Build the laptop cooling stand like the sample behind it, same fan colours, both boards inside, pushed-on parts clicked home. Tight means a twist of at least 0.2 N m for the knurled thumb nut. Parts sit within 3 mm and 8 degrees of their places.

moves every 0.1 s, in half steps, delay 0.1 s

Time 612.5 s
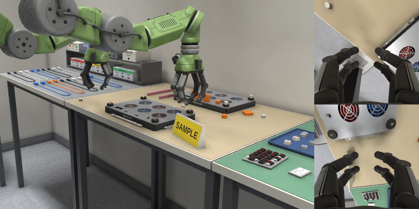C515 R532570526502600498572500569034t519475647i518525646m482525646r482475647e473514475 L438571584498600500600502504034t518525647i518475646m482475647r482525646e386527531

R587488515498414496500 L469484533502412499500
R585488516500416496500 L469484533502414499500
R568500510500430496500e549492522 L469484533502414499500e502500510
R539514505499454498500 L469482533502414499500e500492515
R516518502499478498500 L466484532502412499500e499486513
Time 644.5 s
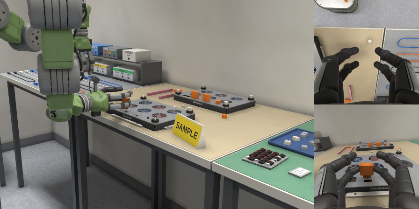C515 R470577552574500567567501426042t518471647i518529647m482522646r482477646e443537447 L419564614500600500433500574034t518525647i518475646m482475647r482525646e387523547

hold
hold
R498498496500500500500
hold
R498502496
R498504496498500501500
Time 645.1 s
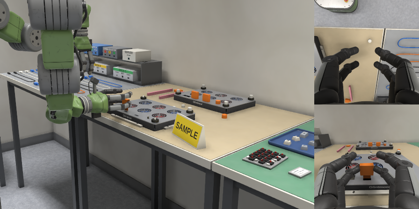C515 R470577552574500567567500426042t518471647i518529647m482522646r482477646e443537447 L419564614500600500433500574034t518525647i518475646m482475647r482525646e387523547

R498506496
R498508496
R499510498
R499510498
R499510498
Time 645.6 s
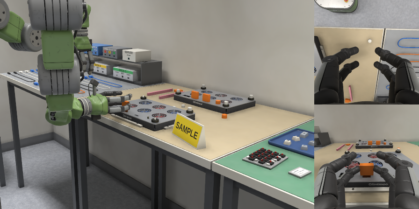C515 R469579552574501567567500426042t518471647i518529647m482522646r482477646e443537448 L419564614500600500433500574034t518525647i518475646m482475647r482525646e387523547

R499508498
R501506497
hold
hold
Rm500485495r500515495
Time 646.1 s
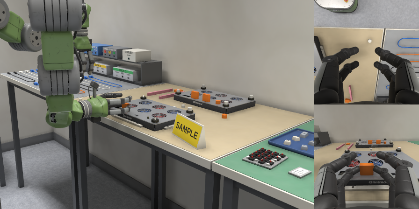C515 R469581552574500567567500426042t518471647i518529647m482522646r482477647e442538449 L419564614500600500433500574034t518525647i518475646m482475647r482525646e387523547

Rm500495499r500505499
Rm500501500r500499500
Rt500498500i500502500m500501500r500499500
R499500498t500497500i500503500m500502500r500499500
Rt500496500i500504500m500502500r500498500
Rt500498500i500502500m500502500
Rt500501500i500501500m500502500
R499496498i500499500m500506500r500495500
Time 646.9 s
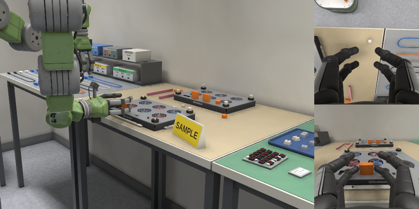C515 R469581552574501567567500426048t518468647i518532647m482526647r482474647e442538449 L419564614500600500433500574034t518525647i518475646m482475647r482525646e387523547

R499484498t500501500
R499472498
R503470501
R506474504
R505486502
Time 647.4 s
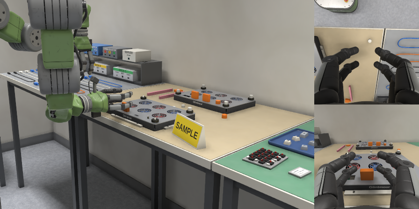C515 R470575552574501567567500426046t518469647i518531647m482531647r482469647e443536447 L419564614500600500433500574034t518525647i518475646m482475647r482525646e387523547

hold
hold
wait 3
R498500496
hold
hold
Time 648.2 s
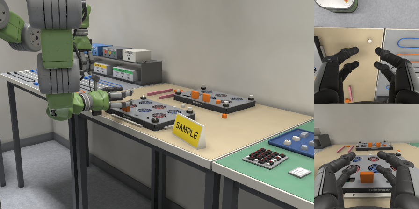C515 R470575552574501567567500426046t518469647i518531647m482531647r482469647e443536447 L419564614500600500433500574034t518525647i518475646m482475647r482525646e387523547

hold
Rt500505500i500495500m500495500r500506500
hold
Rt500505500i500495500m500495500r500506500
Rt500505500i500495500m500495500r500506500
Rt500505500i500495500m500495500r500506500
Rt500505500i500495500m500495500r500506500
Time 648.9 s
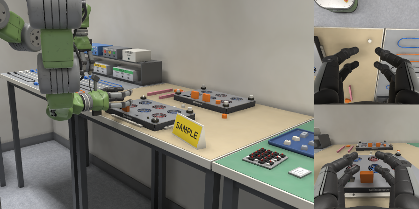C515 R470575552574501567567500426033t518476647i518525647m482524647r482477647e443536447 L419564614500600500433500574034t518525647i518475646m482475647r482525646e387523547

Rt500505500i500495500m500495500r500506500
Rt500505500i500495500m500495500r500506500
Rt500505500i500495500m500495500r500506500
Rt500505500i500495500m500495500r500506500
Rt500505500i500495500m500495500r500506500
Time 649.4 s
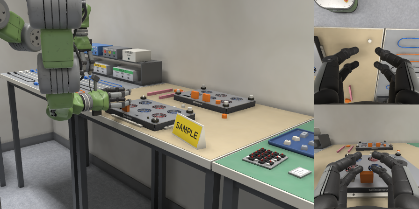C515 R470575552574501567567500426018t518484647i518518647m482517647r482485647e443536447 L419564614500600500433500574034t518525647i518475646m482475647r482525646e387523547

Rt500505500i500495500m500495500r500506500
Rt500505500i500495500m500495500r500506500
Rt500505500i500494500m500495500r500506500
Rt500505500i500494500m500495500
Rt500505500i500494500m500494500
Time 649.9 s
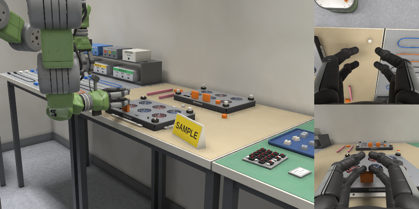C515 R470575552574501567567500426002t518492647i518510647m482510647r482494647e443536447 L419564614500600500433500574034t518525647i518475646m482475647r482525646e387523547

R499502498t500501500i500497500m500497500r500502499
R499508498t500505498i500492497m500492497r500509496
R499512498t500506497i500491496m500491496
R499514498m500492496
R501520497t500504498i500494497m500494497r500506497
